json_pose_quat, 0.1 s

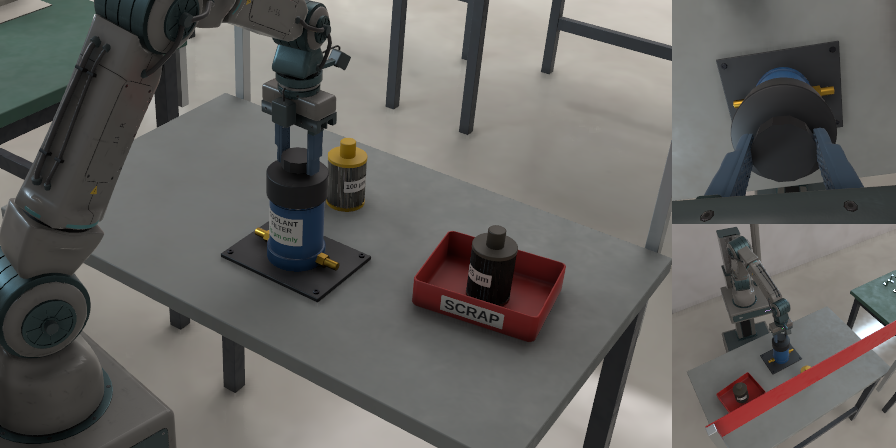R 559 76 187, 0 -1 -100, 13 -99 1, 50. Camera -358 -928 959, 59 59 -55, 72 -69 4
{"arm": {"position": [0.559, 0.076, 0.187], "rotation": [0.003, 0.998, 0.064, 0.002], "gripper": 0.050}}

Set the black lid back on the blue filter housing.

{"arm": {"position": [0.559, 0.076, 0.186], "rotation": [0.003, 1.000, 0.007, 0.002], "gripper": 0.040}}
